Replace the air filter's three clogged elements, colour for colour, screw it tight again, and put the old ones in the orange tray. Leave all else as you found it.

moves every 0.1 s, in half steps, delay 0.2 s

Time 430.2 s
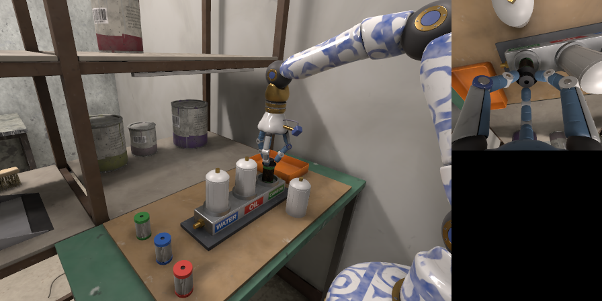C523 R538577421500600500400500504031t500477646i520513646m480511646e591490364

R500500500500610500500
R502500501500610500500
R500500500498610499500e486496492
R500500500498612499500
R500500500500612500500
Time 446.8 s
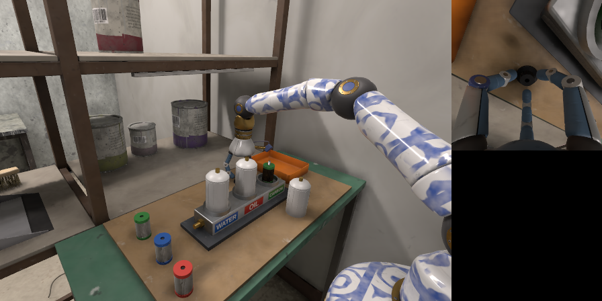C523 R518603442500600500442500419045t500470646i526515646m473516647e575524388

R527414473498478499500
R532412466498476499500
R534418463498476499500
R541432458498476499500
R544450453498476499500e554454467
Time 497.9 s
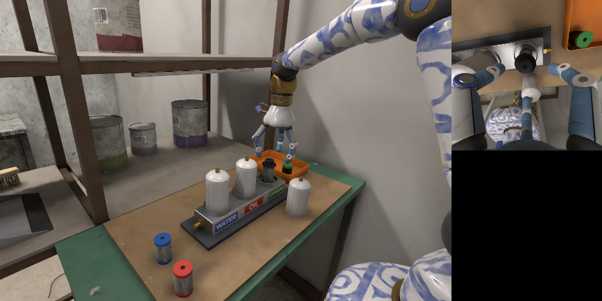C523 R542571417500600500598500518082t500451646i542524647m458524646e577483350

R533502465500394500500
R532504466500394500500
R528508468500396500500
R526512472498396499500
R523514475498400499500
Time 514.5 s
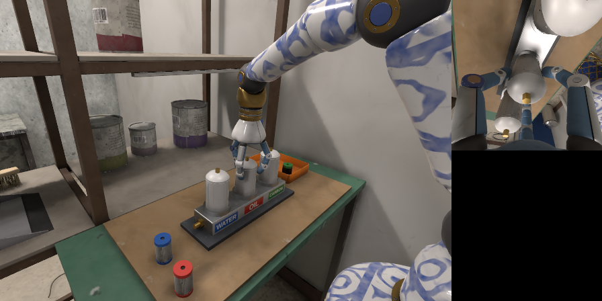C523 R518577402500600500559500419057t500464647i532518647m468519647e555486335

R500500500t500520494i477487491m523487491
Rt500530488i464480481m535480481
R500500500500498500500t500531486i462478478m537478477
R500500500500486500500i463479478
R500498500500472500500m537479478
R498498499500448500500
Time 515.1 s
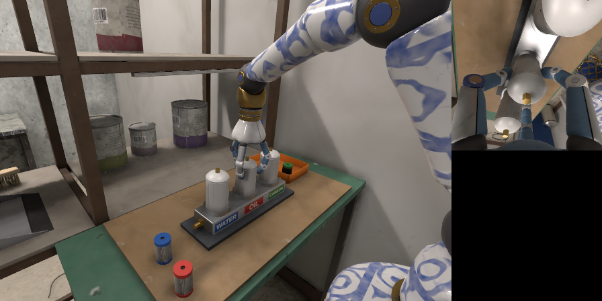C523 R518578402500600500560500420053t500466646i530517646m470516646e555486335

R497498498500426500500i467476479m539482478
R498498496500406500500
R500498497500392500500
R500498497500386500500m539481477
R500498497500386500500
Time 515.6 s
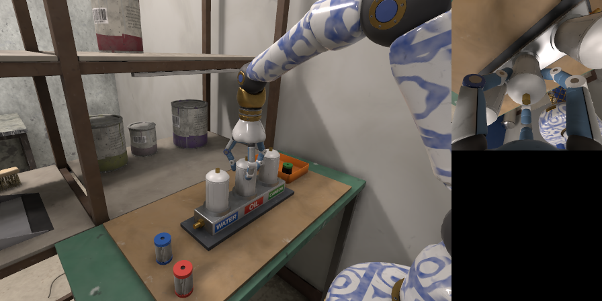C523 R518578402500600500595500470052t500466646i528518646m470517646e557485337

R500498497500388500500
R498498499500388500500
R500498500499388502500
R500498500499388502500
R500498500500388500500
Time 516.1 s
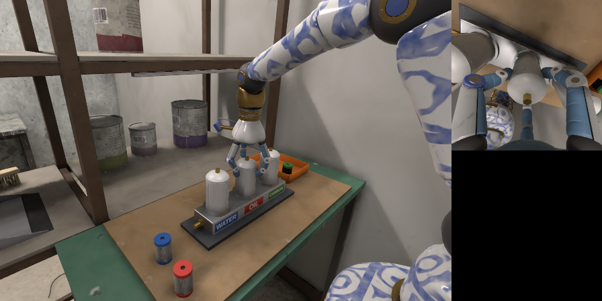C523 R518577402501600500573499568053t500467646i530517646m471518646e561485340

R498498499500388500500
R498498499499388502500
R498498499499390502500
R498498499500390500500
R498498499500388500500
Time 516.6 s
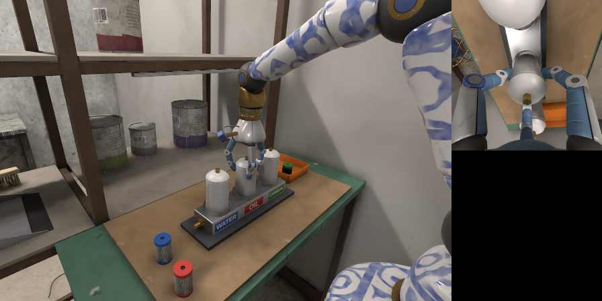C523 R518577402500600500478500597052t500466646i530518646m471518646e565484343

R498498499499386502500
R498498499499388502500
R500498497500390500500
R500498497500390500500
R500498497500388500500
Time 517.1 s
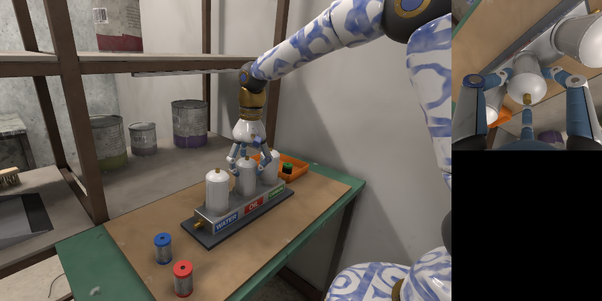C523 R518577402500600500405500530052t500466646i529517646m471518646e569484346

R500496497499388502500i464478478m537478478
R500496497499388502500
R500496497500388500500
R500496497500388500500
R500496497500390500500
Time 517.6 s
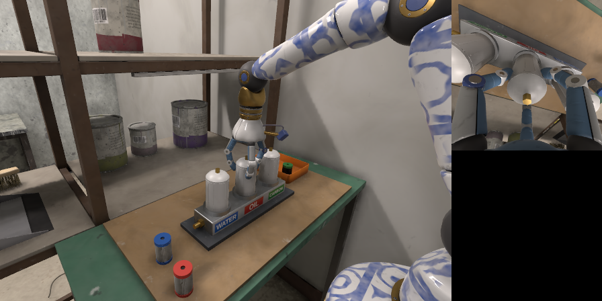C523 R518577402500600500419500441053t500466646i529518646m470517646e572484349

R500494497500388503500
R500494497499388502500
R500494497500386500500
R500492497500390500500
R500492497500410503500
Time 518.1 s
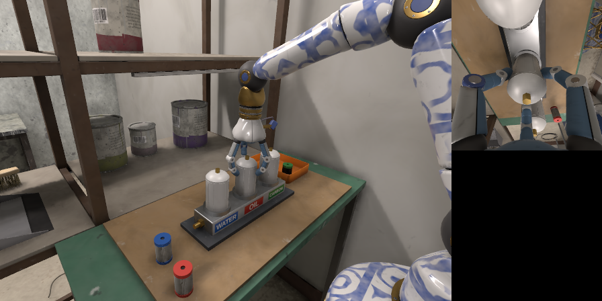C523 R518577402500600500521500402053t500466646i530517646m470517646e576485353

R500494497499432502500
R501494498500448500500e528512530
R500498500500472500500i463480478m537480478
hold
hold
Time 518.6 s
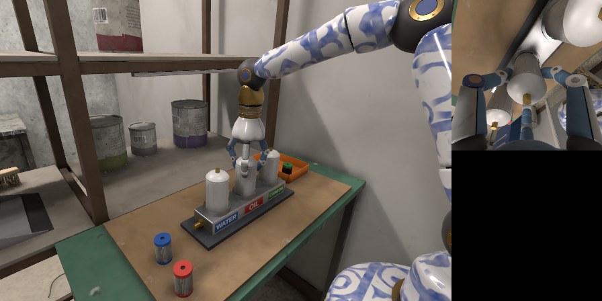C523 R518576401501600500577499436053t500466646i530517646m470517646e581487358

R500500500
R502496501
R500482500e509500502
R500466500e513498499
R502446501e514496495
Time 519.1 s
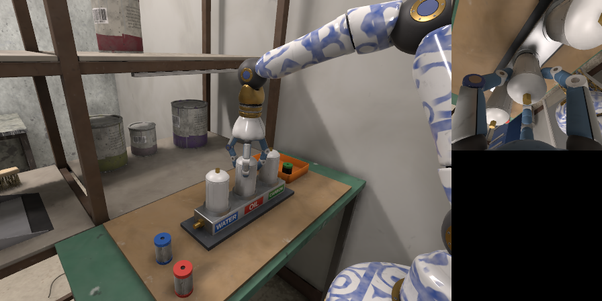C523 R518575402500600500579500439053t500466646i529518646m471518646e582488359

R500434500500502500500e510494493
R500434500500506500500
R500440500498518499500
R501450498498544499500
R506460495500570500500
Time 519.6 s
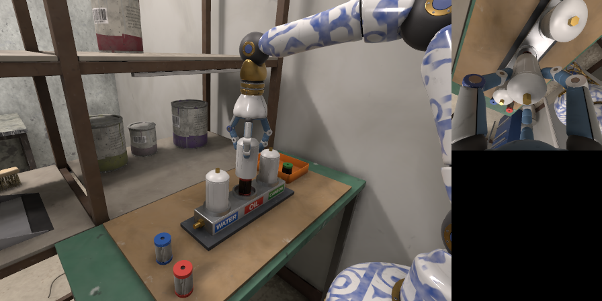C523 R518562402500600500578500437053t500466645i529518646m471518646e585486357

R512472487500592500500
R518486479498602499500
R526500472498606499500
R532510466498608499500
R535518466498608499500
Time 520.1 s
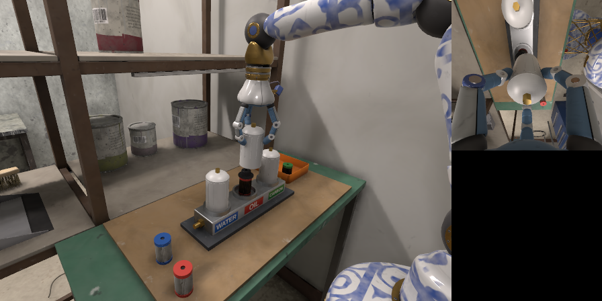C523 R521553398500600500511500401053t500466645i529518646m471518646e584482349

R532526469498608499500
R527538473498608499500
R525548473498606499500
R525554473498608499500
R527556473498608499500
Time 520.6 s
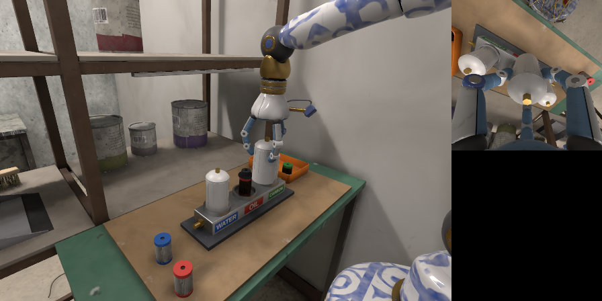C523 R529560390499600500421500438053t500466645i529518646m471518646e586476336

R527558473498608499500
R523560475500608500500
R520560480500606500500
R516560485498598499500
R510556490498580499500
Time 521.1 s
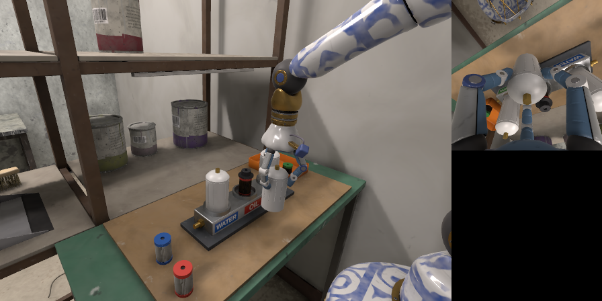C523 R536577383499600500406499533053t500466645i529518646m471518646e586475331

R504548495500554500500
R501538498500528500500
R500528500500510500500e499506522
R500518500
R500510500i462480478m537478478
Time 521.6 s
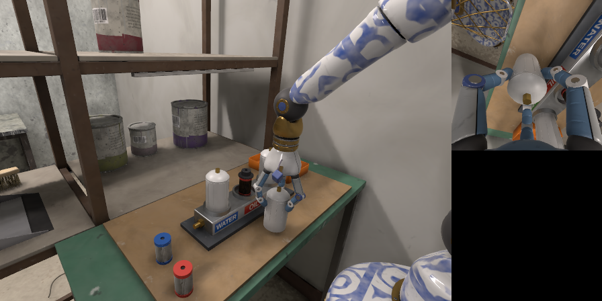C523 R538590381500600500436500577053t500466645i529518646m471518646e583477336

hold
hold
hold
R500500500500496500500t500520493i474486488m526485488
R502500501500494500500t500505499i493496499m507496499
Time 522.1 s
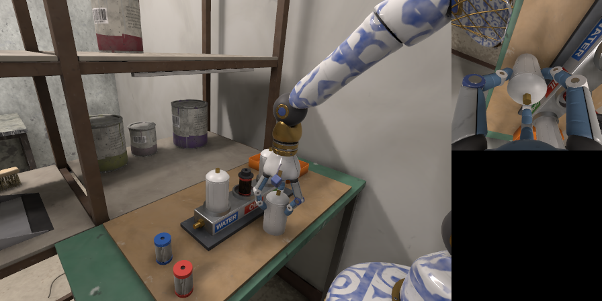C523 R538592381500600500436500577053t500466645i529518646m470517646e583477338

Rt500499500i501500500m500501500
R500500500t500499500i501500500m499501500
R500498500t500499500i501501500m499501500
R500494500t500498500i501501500m499501500
R500484500t500497500i502502500m498502500
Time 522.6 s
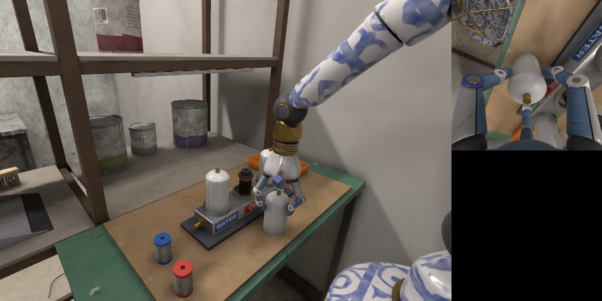C523 R538592381500600500434500575057t500464646i531519646m468519646e583477338

R500474500500506500500t500497500i502502500
R500462500500528500500i502501500m498501500
R499454502500554500500i502500500
R499450502500580500500t500499500i502500500m499500500
R498448503498600499500m499500500
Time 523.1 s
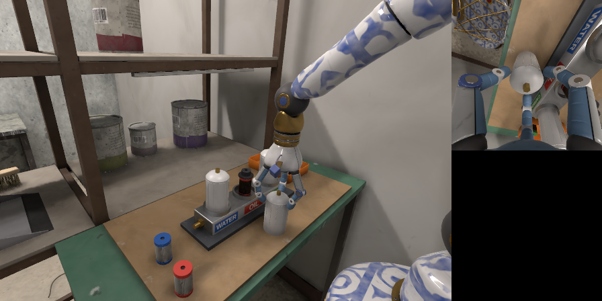C523 R538585381500600500446499584063t500460646i534521646m466520646e584476334

R491454508498608499500
R483462517500610500500t500499501
R473472530500608500500
R464478538498610499500
R457486545498612499500
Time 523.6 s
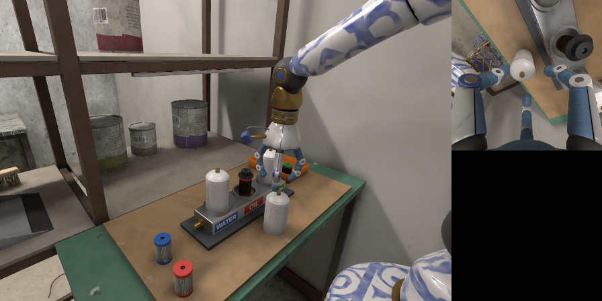C523 R535573384500600501536499593065t500459646i535521646m465520646e585475329

R453490547500610500500
R454492546502610501500
R456496542502606501500e469520539
R464506536500590500500
R473514530500570500500
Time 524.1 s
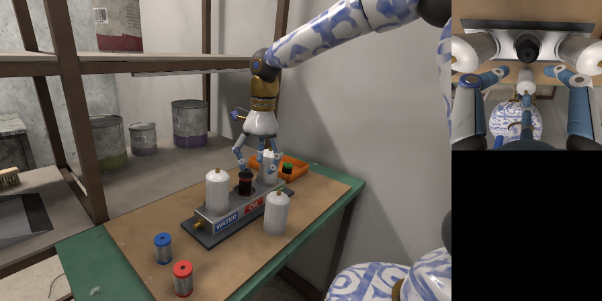C523 R523569396500600500599500517066t500459647i535521646m465520646e576479340

R483520517503542500500
R491520508502518501500
R498512503
hold
hold
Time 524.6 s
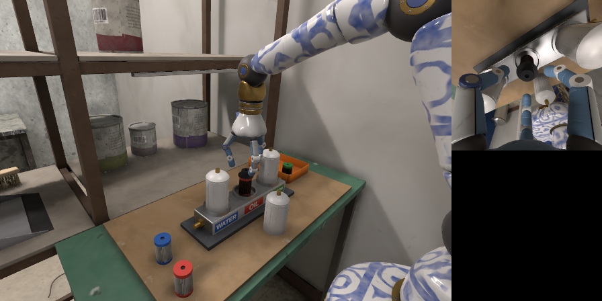C523 R518574401500600499596500472066t500459647i535521646m465520646e570483346

hold
R500500500
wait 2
R500508500t500506500i495497500m505497500
R500516500t500512500i491494500m510494500
R500518500t500513500i490494500m510494500
R500514500t500513500i490494500m510494500
